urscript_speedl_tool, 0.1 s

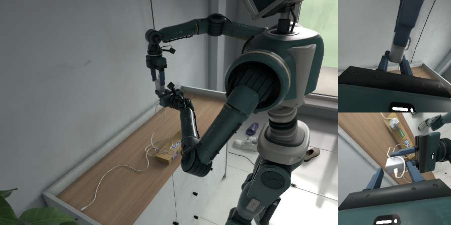R -87 447 1081, 1 100 1, 56 0 -83, 64. L -82 503 1081, -55 -1 84, 84 -1 55, 28. Base. Camera 809, -4 50 86, 100 8 0

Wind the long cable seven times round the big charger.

speedl(in_tool([0.000, 0.000, 0.000, 0.00, 0.00, 0.00]), a=5) # right
rq_move(106) # right
speedl(in_tool([0.000, 0.000, 0.000, 0.00, 0.00, 0.00]), a=5) # left
rq_move(255) # left
set_base([0.000, 0.000, 0.00])
